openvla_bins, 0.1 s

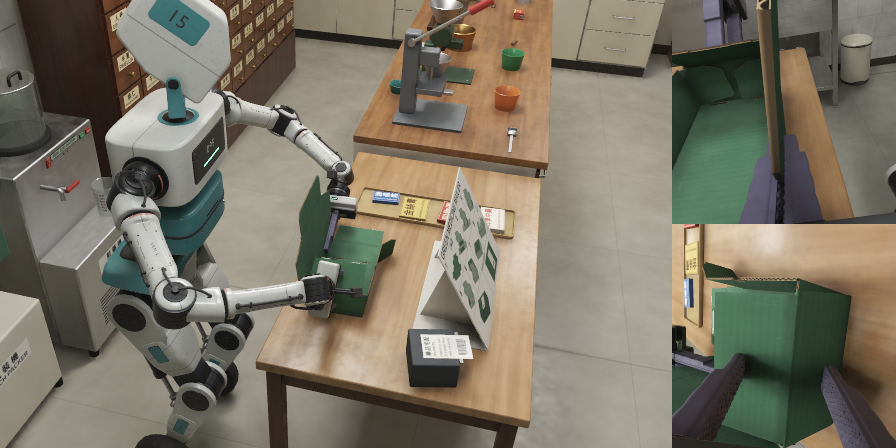R -3 164 1769, 17 8 98, -22 97 -4, 74. L -33 66 1950, -21 84 -50, -97 -14 18, 3. Base. Camera 2033, 2 -82 -58

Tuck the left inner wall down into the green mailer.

128 131 130 114 126 128 85 128 128 128 128 128 128 0 128 128 128
